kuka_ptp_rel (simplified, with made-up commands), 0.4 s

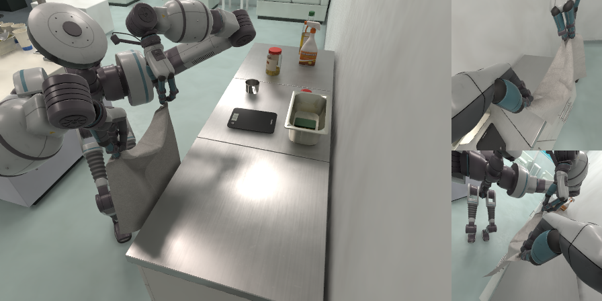R joints 133 22 -61 82 130 -108 -61, 657 12 295, 0 1 -100, -77 64 1, 0, tips 20 46 154, 30 60 154, 11 60 155. L joints -3 116 90 140 103 -101 86, 461 211 296, 0 -1 -100, -98 -21 0, 0, tips 20 -55 152, 31 -61 155, 3 -60 154. Torso joints 279. Camera 1319 -7 805, -67 36 -66, 47 88 0

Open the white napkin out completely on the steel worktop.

R: PTP_REL {A1 -1.22, A2 -0.14, A3 -1.13, A4 -0.06, A5 0.13, A6 -1.18, A7 -4.29}
L: PTP_REL {A1 -0.77, A2 -0.15, A3 -1.30, A4 1.91, A5 -1.23, A6 -0.16, A7 3.60}
L: GRIP(0.1)
SET_torso({t1 4.6})
